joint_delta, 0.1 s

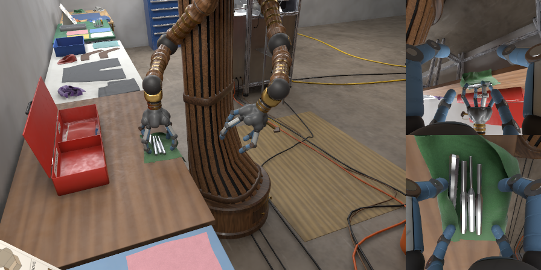R joints 14 -52 58 119 42 -85 -61, -91 -576 873, 0 -2 -100, 100 -2 0, 125, tips 0 -73 179, 71 0 179, 0 71 179, -70 -1 177. L joints -50 47 -39 46 63 -88 -138, 241 -473 932, -56 -12 -82, 71 -58 -40, 119, tips 0 70 179, 70 0 179, 0 -69 179, -69 0 179. Torso joints 531. Base. Camera 654 -1505 1599, -42 75 -51, 88 47 -3

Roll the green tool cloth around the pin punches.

R489504506481508498495499t500501499i500500500m500501500r496501502 L498503500495501501499501t500500500i500500500m500500500r500500500 B500500500
